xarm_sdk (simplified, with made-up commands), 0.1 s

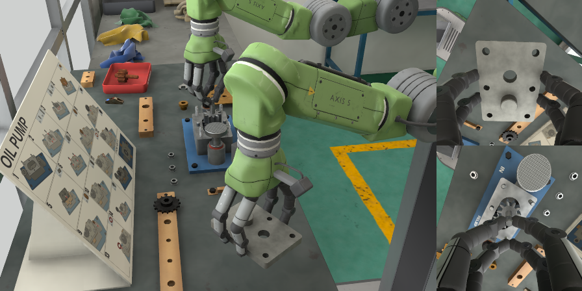R 499 -110 133, 0 0 -100, 85 53 0, 4, tips 18 -10 146, 18 10 146, -18 5 146, -18 -5 146. L 467 308 108, 0 0 -100, 82 57 0, 78, tips 19 47 147, 18 -46 147, -18 -46 147, -18 47 147. Base. Camera 584 834 606, -10 -84 -54, -99 12 -2
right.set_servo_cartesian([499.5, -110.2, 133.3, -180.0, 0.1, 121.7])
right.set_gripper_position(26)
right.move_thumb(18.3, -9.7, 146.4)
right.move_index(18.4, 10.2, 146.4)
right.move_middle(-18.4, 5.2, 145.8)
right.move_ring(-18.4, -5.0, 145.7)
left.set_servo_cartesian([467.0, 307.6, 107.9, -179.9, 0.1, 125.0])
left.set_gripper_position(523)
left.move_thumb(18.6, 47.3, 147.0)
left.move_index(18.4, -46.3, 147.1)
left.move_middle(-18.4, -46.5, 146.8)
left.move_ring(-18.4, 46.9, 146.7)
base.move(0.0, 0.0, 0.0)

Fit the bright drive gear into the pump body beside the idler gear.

right.set_servo_cartesian([499.5, -110.1, 127.5, -179.9, 0.0, 121.7])
right.set_gripper_position(0)
right.move_thumb(18.3, 7.4, 137.7)
right.move_index(18.4, -14.8, 133.4)
right.move_middle(-18.4, -16.5, 133.2)
right.move_ring(-18.4, 16.6, 133.2)
left.set_servo_cartesian([467.2, 307.5, 108.9, -179.9, 0.1, 125.0])
left.set_gripper_position(422)
left.move_thumb(18.6, 22.4, 144.0)
left.move_index(18.4, -9.3, 139.2)
left.move_middle(-18.4, -4.4, 136.8)
left.move_ring(-18.4, 2.0, 136.7)
base.move(0.1, 0.1, 0.0)
